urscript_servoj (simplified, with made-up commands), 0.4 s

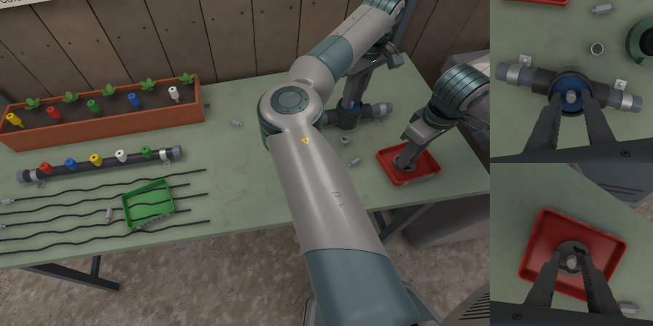R joints 78 54 -89 139 78 -89 86, 405 -233 27, 0 0 -100, 0 100 0, 34. L joints 88 -12 -87 61 -93 92 -106, 612 -201 95, 0 0 -100, 0 100 0, 30. Torso joints 662. Base. Camera 250 300 706, 49 -20 -85, -50 -86 -9
right: servoj([1.3556, 0.9363, -1.5599, 2.4297, 1.3639, -1.5585, 1.4928])
right: rq_move(188)
left: servoj([1.5381, -0.2181, -1.5172, 1.0700, -1.6311, 1.6063, -1.8556])
left: rq_move(196)
set_torso([0.662])
set_base([0.000, 0.000, 0.0000])

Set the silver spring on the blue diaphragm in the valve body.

right: servoj([1.3818, 0.9325, -1.5417, 2.4366, 1.4037, -1.5748, 1.5010])
left: servoj([1.6123, -0.1293, -1.4680, 1.1661, -1.5737, 1.6738, -1.8447])
set_base([0.000, 0.000, -0.0005])
